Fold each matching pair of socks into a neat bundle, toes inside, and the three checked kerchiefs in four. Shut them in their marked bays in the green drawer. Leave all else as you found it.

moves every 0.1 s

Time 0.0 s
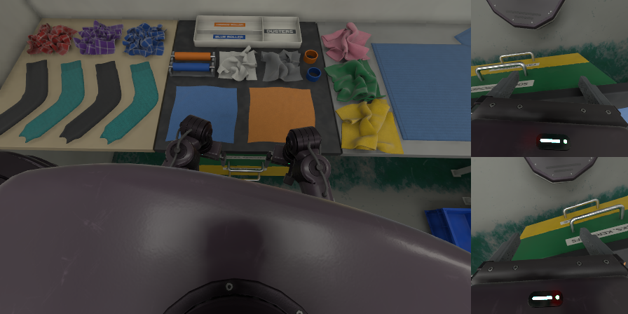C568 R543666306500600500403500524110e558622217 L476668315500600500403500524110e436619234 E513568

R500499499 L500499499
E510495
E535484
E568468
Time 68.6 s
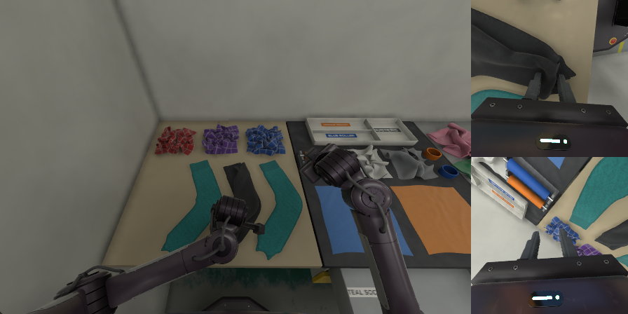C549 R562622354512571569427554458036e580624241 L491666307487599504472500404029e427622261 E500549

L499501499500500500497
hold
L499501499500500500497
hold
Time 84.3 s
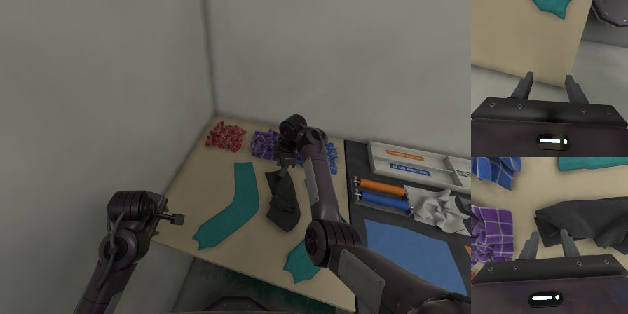C549 R546656370500600500504500400040e552610284 L444647314494596527473524407058e426623217 E500549

R501507498
R501514496
R501517494
R501516494
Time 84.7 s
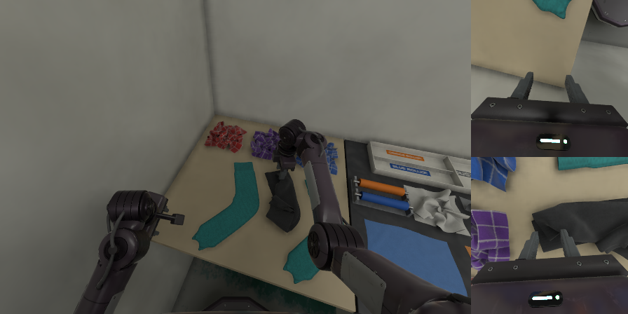C549 R546661368500600500504500400040e554611283 L444647314494596527473524407058e426623216 E500549

R501510496
hold
hold
hold
R500501499
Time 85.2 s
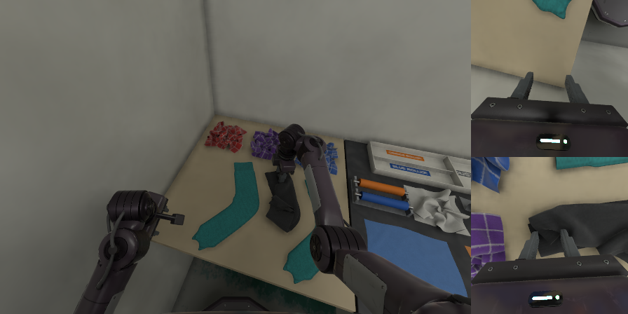C549 R547664368500600500504500400040e555611282 L444647314494596527473524407058e426623217 E500549

R500504499
hold
hold
hold
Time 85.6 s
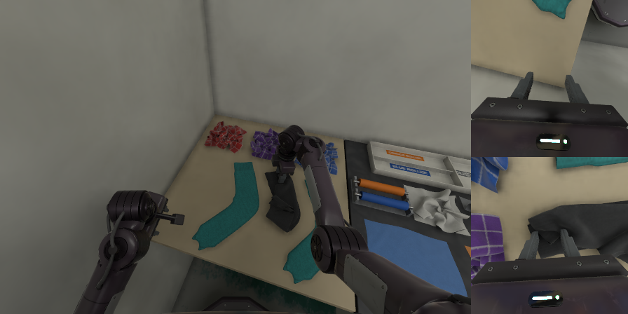C549 R547665368500600500504500400040e556611282 L444647314494596527473524407058e426623217 E500549

R500501499
hold
hold
R500502499
hold
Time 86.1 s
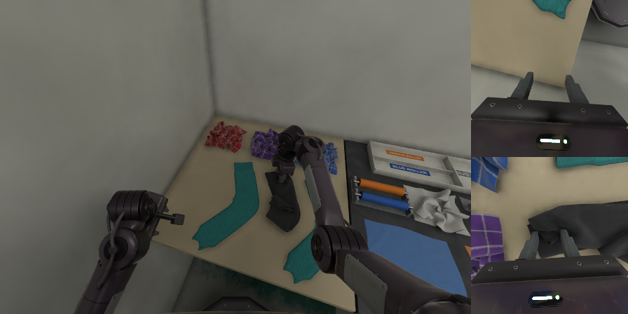C549 R547666368500600500504500400040e556611282 L444647314494596527473524407058e426623217 E500549

R501502499
hold
hold
R500502499500500500497
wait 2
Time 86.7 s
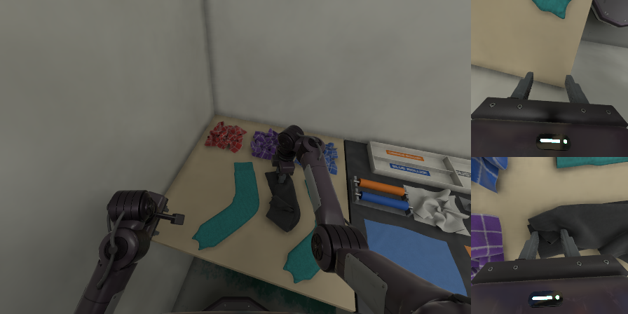C549 R547666368500600500504500400040e556611283 L444647314494596527473524407058e426623217 E500549

hold
hold
R501502499501500500497
hold
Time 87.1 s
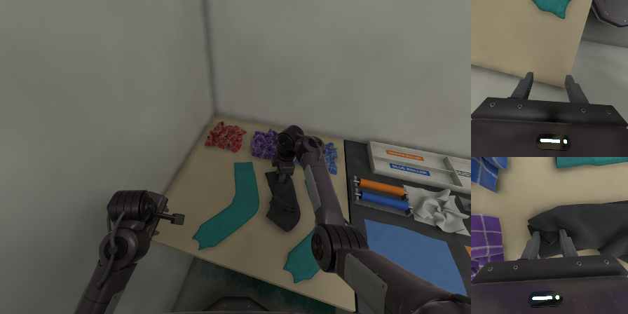C549 R547666368500600500504500400035e556611283 L444647314494596527473524407058e426623217 E500549

R500502499500500500497
hold
R500502499501499500497
hold
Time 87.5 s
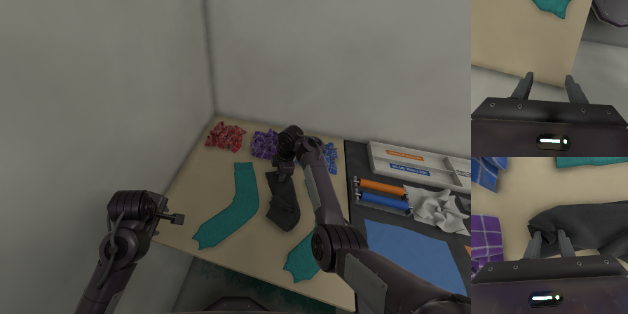C549 R547666368501600500504500400030e556611283 L444647314494596527473524407058e426623217 E500549

R501502499500500501497
hold
R500502500501500500497
hold
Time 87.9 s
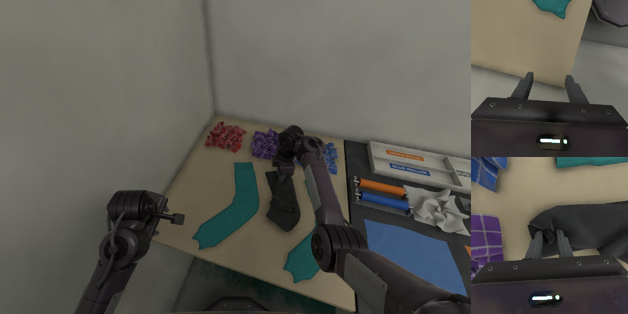C549 R547666368500600500504500400025e556611283 L444647314494596527473524407058e426623217 E500549

R501502499500500500497
hold
R500502499501500500497
hold
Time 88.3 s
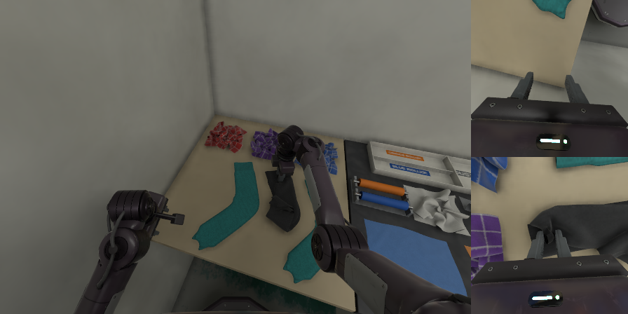C549 R547666368500600500504500400021e556611283 L444647314494596527473524407058e426623217 E500549

R501502499500500501497
hold
R500502500501500500497
hold
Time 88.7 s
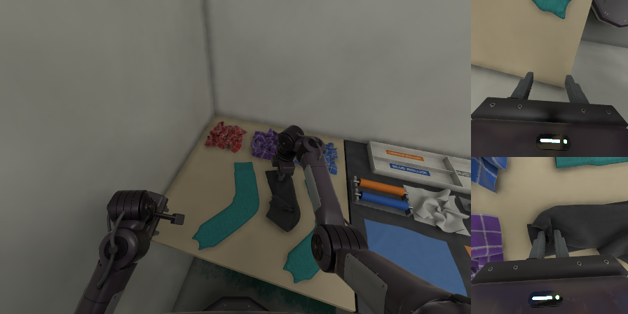C549 R547666368500600500504500400016e556611283 L444647314494596527473524407058e426623217 E500549

R501502499500500500497
hold
R501502499500500500497
hold
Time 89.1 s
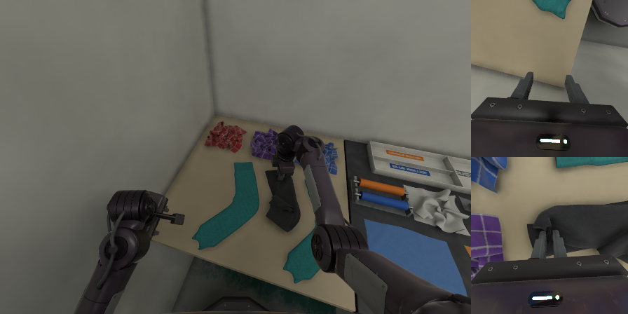C549 R547666368500600500504500400012e556611283 L444647314494596527473524407058e426623217 E500549

R501502499501500500497
hold
R501502499500500501497
hold
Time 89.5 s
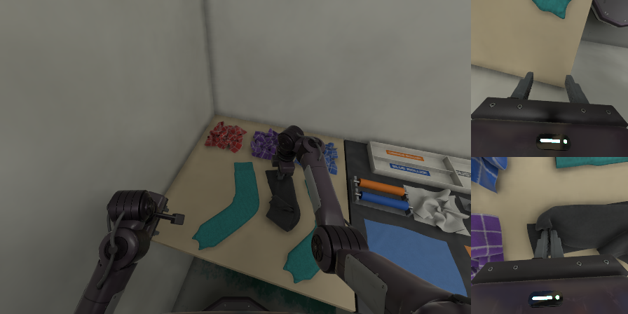C549 R547666368500600500504500400004e556611283 L444647314494596527473524407058e426623217 E500549

hold
hold
hold
R500502499500500500490
Re500502498
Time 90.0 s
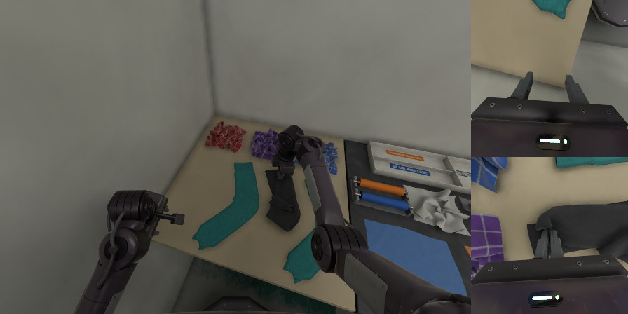C549 R547666368500600500504500400004e556611283 L444647314494596527473524407058e426623217 E500549

hold
Re499505493
R501502499
Re499505494
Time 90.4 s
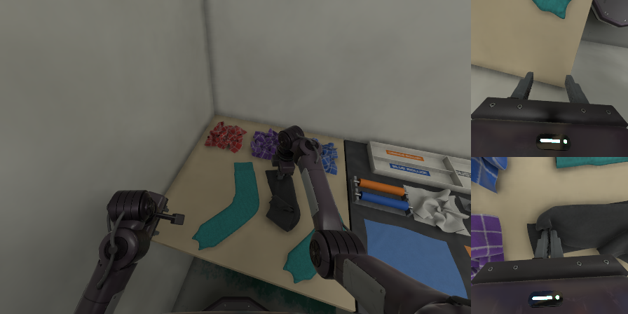C549 R547666368500600500504500400004e555613280 L444647314494596527473524407058e426623217 E500549

hold
R500500498
R500495495
R499489493
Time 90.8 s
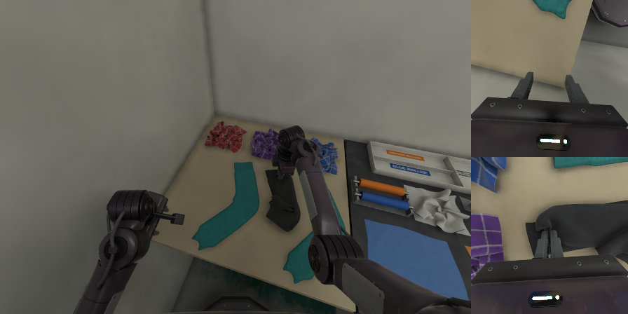C549 R546664367500600500504500400004e554614278 L444647314494596527473524407058e426623217 E500549

R499485492
R499484492
R499484493e498503495
R499485492501500500500e499504493
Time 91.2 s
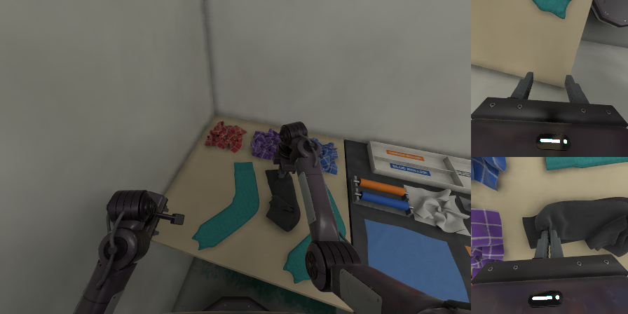C549 R546657364500600500504500400004e552616276 L444647314494596527473524407058e426623217 E500549

R498487487503500499500
R498488484504500499500
R498490482504500499500
R498490483504500500500
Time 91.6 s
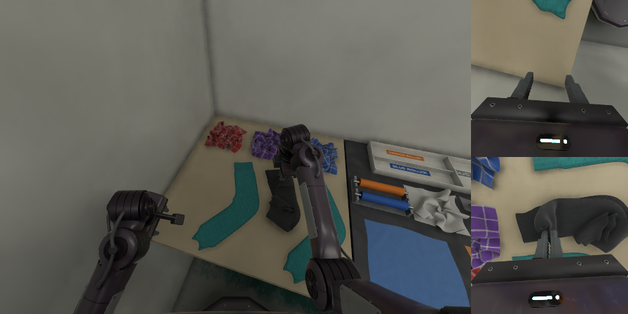C549 R545653357501600506504506400004e552620268 L444647314494596527473524407058e426623217 E500549

R497490483504499500500
R497489483504500499500
R498489483504500499500
R498492483504500500500
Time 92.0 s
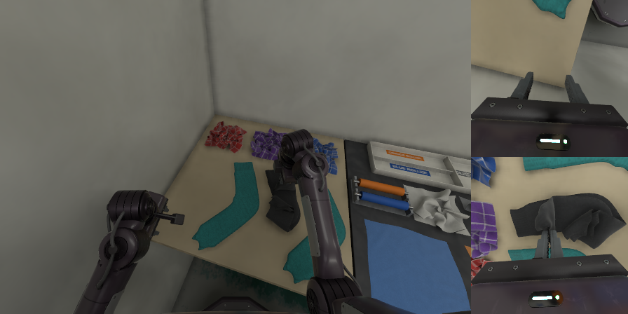C549 R544648350502599513504513401004e551623260 L444647314494596527473524407058e426623217 E500549

R497497483504500500500
R496501483503500499500
R496503483503500500500
R496504483503500500500
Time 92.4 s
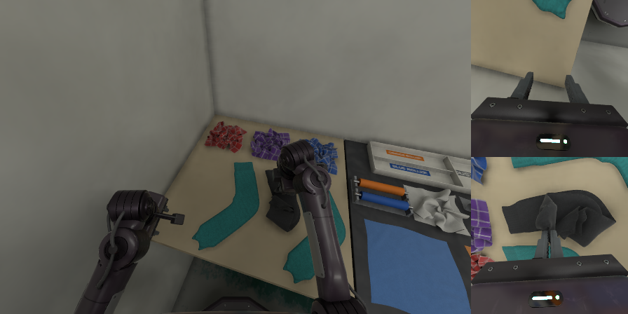C549 R542649343502598518504518402004e552626251 L444647314494596527473524407058e426623217 E500549

R496504483503500500500
R496505482503500500500
R496508482503500500500
R497511483503500500500
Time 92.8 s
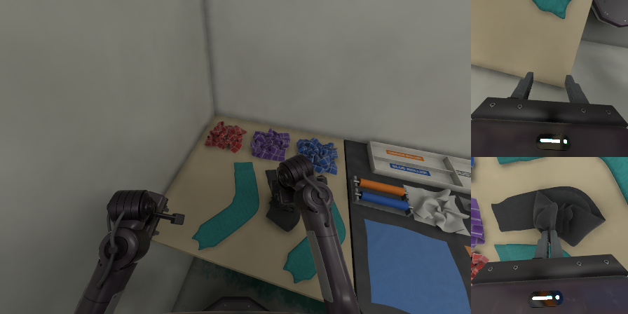C549 R540652336503597522504522403004e555628242 L444647314494596527473524407058e426623217 E500549

R497513483504499499500
R497511485
R498506491502500500500
hold
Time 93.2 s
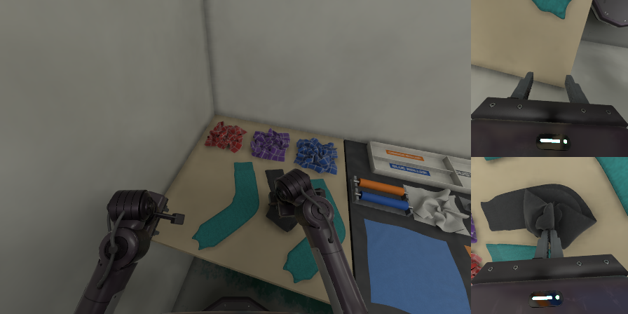C549 R539656331503597526505526404004e561628235 L444647314494596527473524407058e426623217 E500549

R500500499
hold
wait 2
R501499500
R502499500
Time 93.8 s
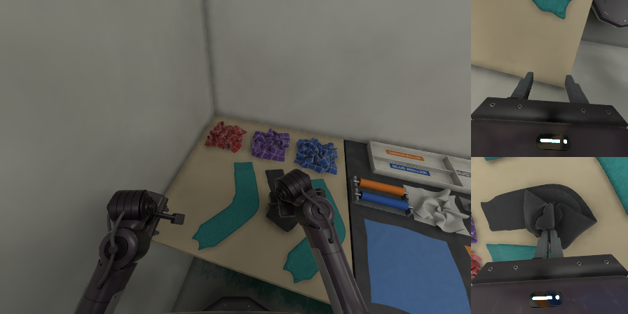C549 R539656331503597526505526404004e561628234 L444647314494596527473524407058e426623217 E500549

hold
hold
R499502495
R497504491
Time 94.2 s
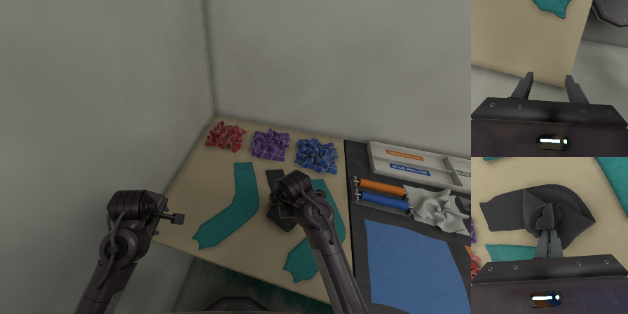C549 R539656330503597526505526403004e562628234 L444647314494596527473524407058e426623217 E500549

R497505489
R498504490
R499502493
hold
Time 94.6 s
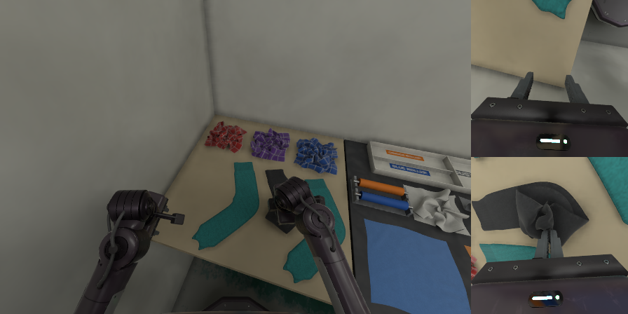C549 R538658327503596526505526404004e564627231 L444647314494596527473524407058e426623217 E500549

R500500499
hold
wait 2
R500499495500500500539
R499499491
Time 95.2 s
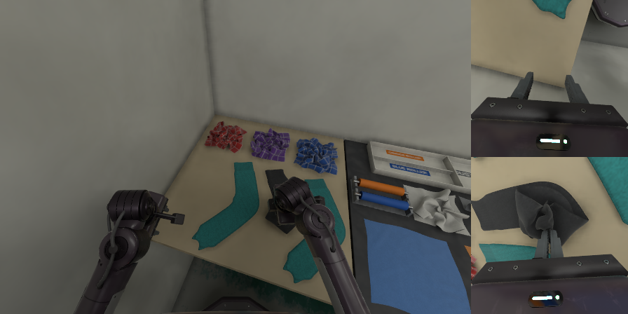C549 R538658326503597526505526403004e564627230 L444647314494596527473524407058e426623217 E500549

R499499490
R499500490
R499500490
R499500490
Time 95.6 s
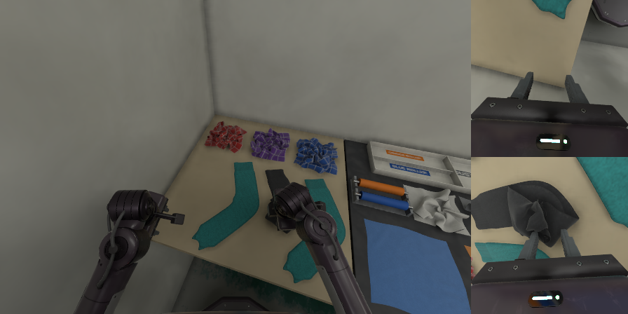C549 R537658322503597526505526404043e566627227 L444647314494596527473524407058e426623217 E500549

hold
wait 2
R500499499
hold
hold
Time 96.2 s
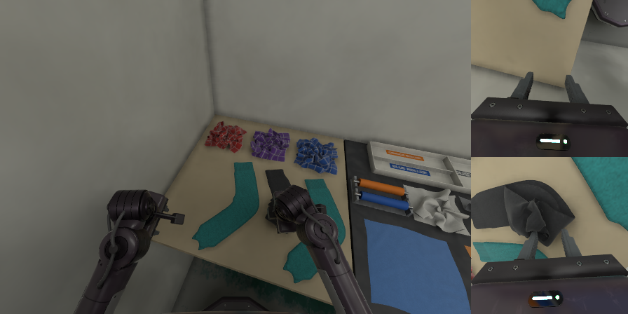C549 R537658321503597526505526403043e566627226 L444647314494596527473524407058e426623217 E500549

R500497499
R501488500501500500500e502500502
R502477501503500500500e502500503
R502473500504500499500e499500503
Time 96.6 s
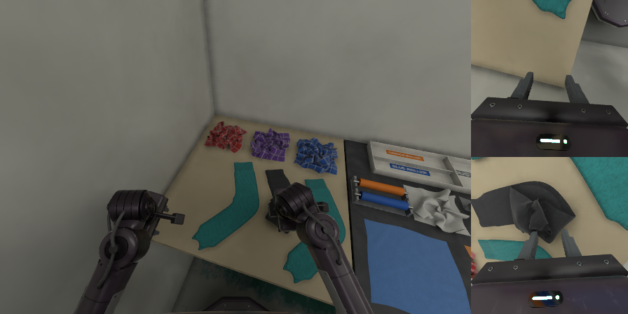C549 R537653321503596528505528404043e567627226 L444647314494596527473524407058e426623217 E500549

R502473502503500499500e494501506
R505482515501500500500e486503516
R508491528499500501500e480504526
R509495533e480503531
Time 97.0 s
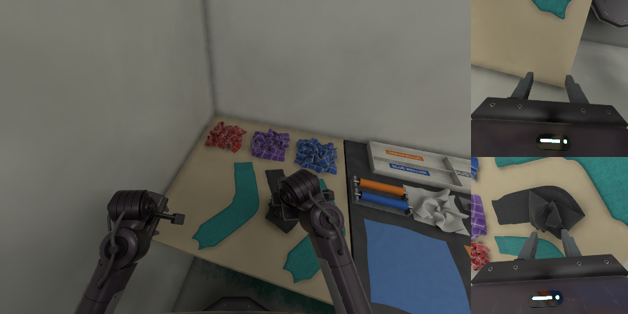C549 R539645328503595530505529405043e561628233 L444647315494596527473524407058e426623218 E500549

R509495534499500501500e483500532
R510495533499500501500
R510495532499500501500
R509495532498500501500
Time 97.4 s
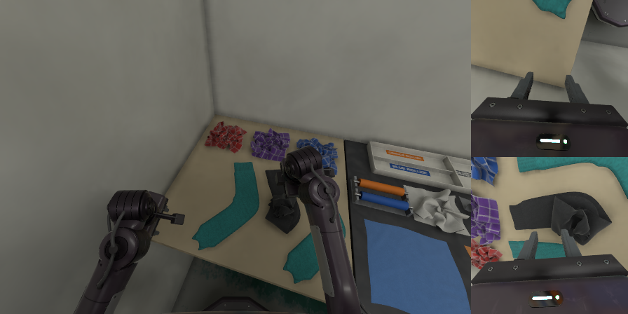C549 R543643343502596527505527404043e555627246 L444647314494596527473524407058e426623217 E500549

R509495531
R506496519
R502498505
hold
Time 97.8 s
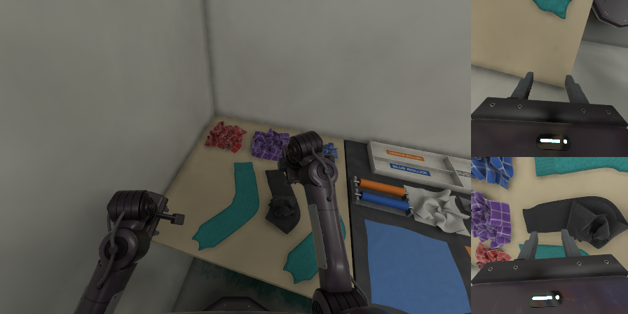C549 R546642351501597526505526403043e553625255 L444647314494596527473524407058e426623216 E500549

hold
hold
hold
R501500500
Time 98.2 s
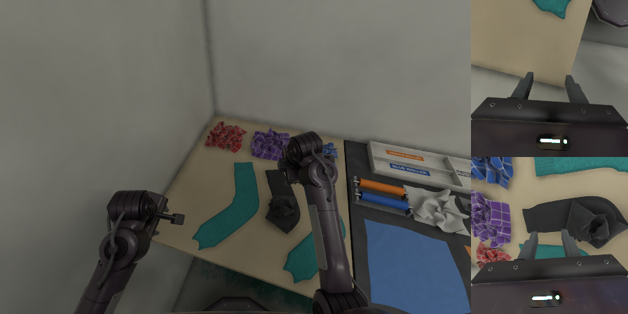C549 R546642351501597526505526404043e554625255 L444647314494596527473524407058e426623217 E500549

R501500500
hold
hold
R498501481497496500504
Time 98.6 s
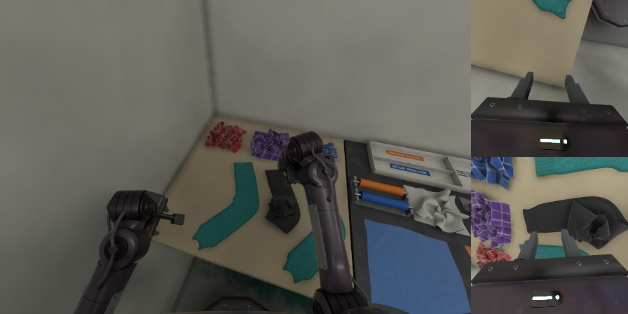C549 R546642351501597526505526403043e554625255 L444647314494596527473524407058e426623217 E500549

R495502462495492499500
R494502455495491498500
R494503458494492498500
R496508470491495499500
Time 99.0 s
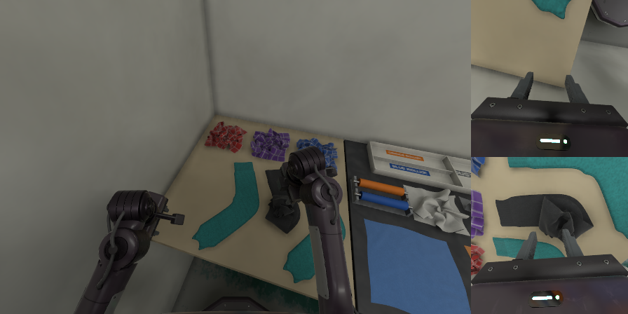C549 R543644333501599517518517403047e550627244 L444647314494596527473524407058e426623217 E500549

R498513483489498500500
R499515489488500501500
R499515490489500501500
R499515493493500500500
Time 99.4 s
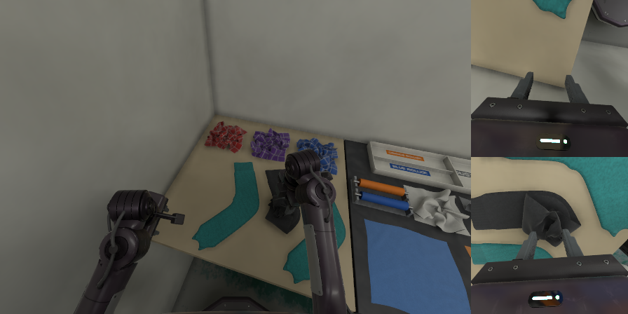C549 R542651328500600501518501402047e547627244 L444647314494596527473524407058e426623217 E500549

R500514497
R501515498
R501515499
R500509499
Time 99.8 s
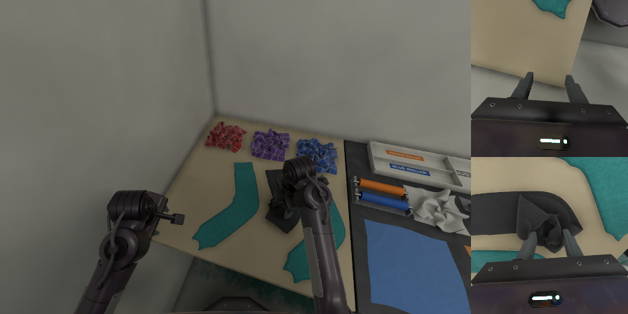C549 R543657328500600500518500402047e548627243 L444647314494596527473524407058e426623217 E500549

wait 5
R501499499
hold
R500499499
hold
hold
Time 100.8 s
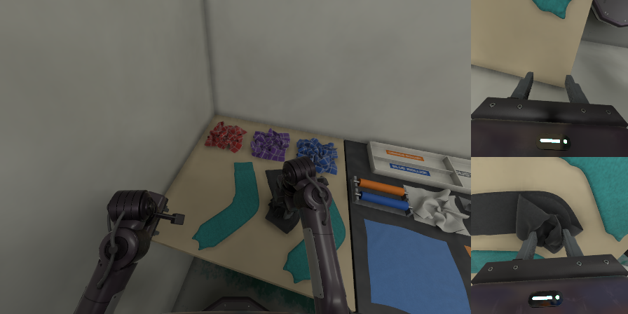C549 R542657328500600500518500402047e549627242 L444647314494596527473524407058e426623217 E500549

hold
R501499499500500500490
R501499499500500500490
R500499499501500500490
hold
R500500499500500500490
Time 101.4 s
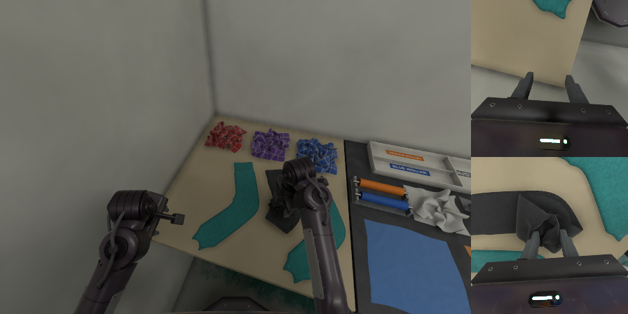C549 R542657328500600500518500402037e549627242 L444647314494596527473524407058e426623217 E500549

R501500500500500500490
R501499500500500500490
hold
R500500499500500500490
R500500499500500500490
R500499499500500500490
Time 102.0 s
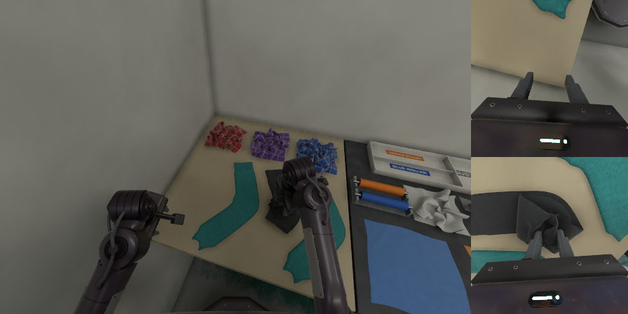C549 R542657328500600500518500402027e549627242 L444647314494596527473524407058e426623217 E500549

hold
hold
R501500499500500501492
R501500499500500501492
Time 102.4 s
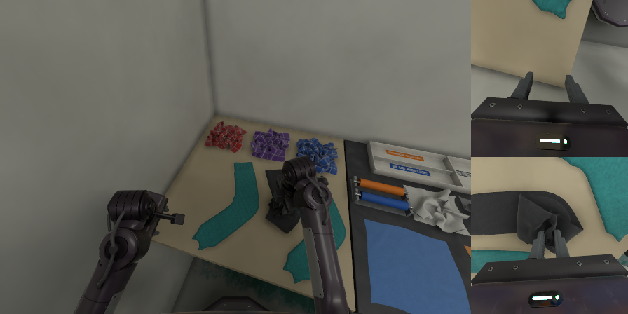C549 R543657328500600500518500402017e548627242 L444647314494596527473524407058e426623217 E500549

R500500499500500500492
hold
R500499499500500500495
hold
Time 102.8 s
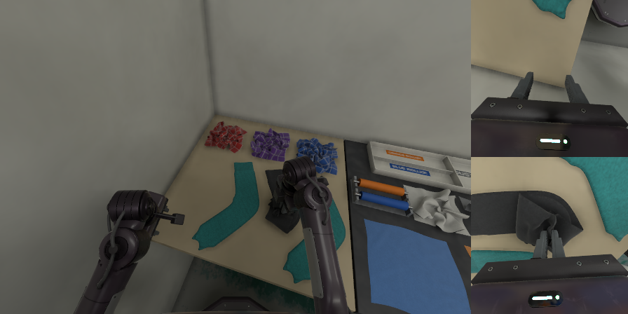C549 R542657328500600500518500402007e548627242 L444647314494596527473524407058e426623217 E500549

hold
hold
hold
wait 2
R502492503504500500500
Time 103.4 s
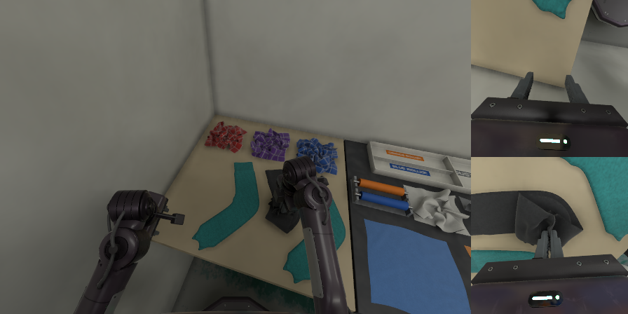C549 R542657328500600500518500402004e548627242 L444647314494596527473524407058e426623217 E500549

R503485506507500500500
R503483507508500499500
R502483507508500499500
R502482508508500500500
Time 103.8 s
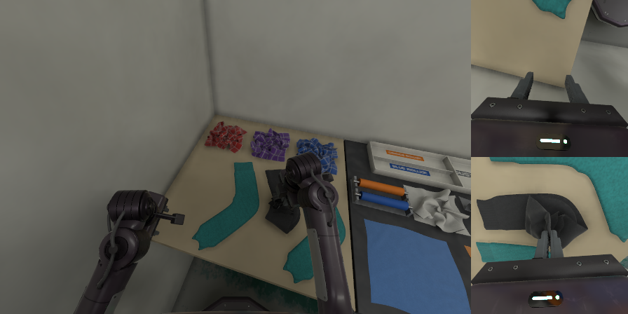C549 R543649332501599512518512402004e550627242 L444647314494596527473524407058e426623217 E500549

R503483508507500500500
R504485511506500500500
R504488514504500500500
R504489516503500500500
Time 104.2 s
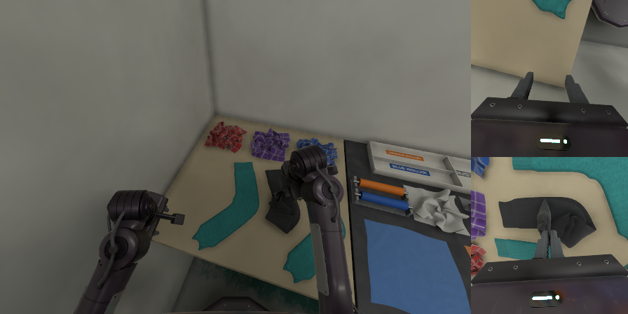C549 R545643338501598520518519404004e550627245 L444647314494596527473524407058e426623217 E500549

R504489516503500500500
R505489515503500500500
R505489515503500500500
R505489515503500500500
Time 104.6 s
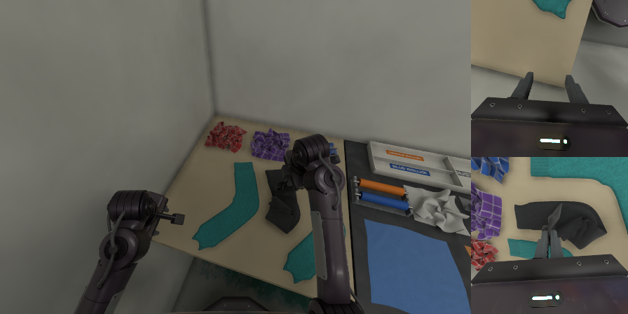C549 R547639345501597524518523404004e550626251 L444647314494596527473524407058e426623217 E500549

R504489514503500500500
R502493509
hold
R501499499501500500500
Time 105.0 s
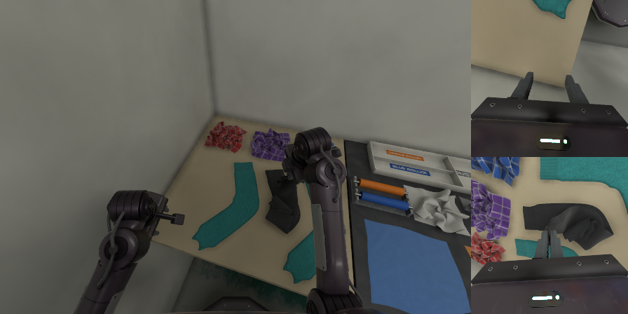C549 R548637348501597526518525405004e550625255 L444647314494596527473524407058e426623217 E500549

hold
hold
R500501500
R500505506
